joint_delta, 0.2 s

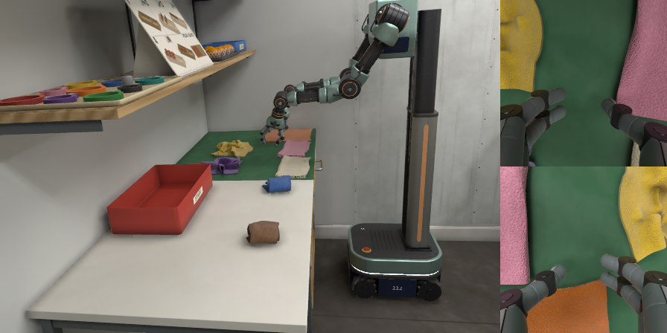R joints 24 -9 61 5 -61 -4, 628 -110 73, 39 22 -89, 92 2 40, 39, tips 0 -29 145, 12 28 147, -12 28 147. L joints 26 -8 59 5 -67 -1, 625 115 77, 31 -22 -93, -95 0 -32, 40, tips 0 29 146, 12 -28 147, -12 -28 147. Torso joints 850. Base. Camera 347 2071 630, 19 -93 -32, -98 -17 -7

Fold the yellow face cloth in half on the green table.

R509512472549592460499t500500500i500500500m500500500 L500510487535569470500t500500500i500500500m500500500 B500500500
